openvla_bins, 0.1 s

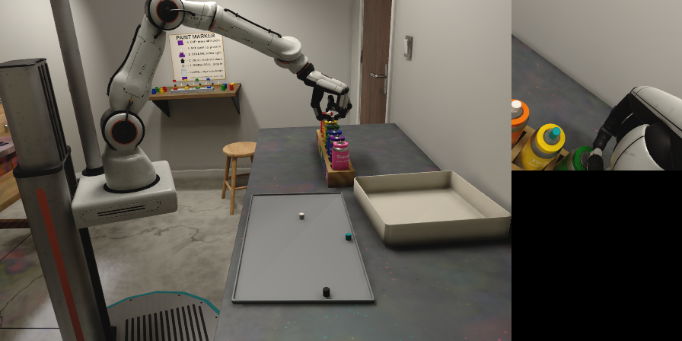R 274 -172 1432, 14 93 35, 99 -11 -12, 0, tips 24 50 154, 26 79 156, 9 64 89, -15 61 79, -31 60 72. Base. Camera 517, -6 -93 -36

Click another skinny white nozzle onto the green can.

128 128 128 128 128 128 0 128 128 128 128 128 128 128 128 128 128 128 128 128 128 128 128 128 128
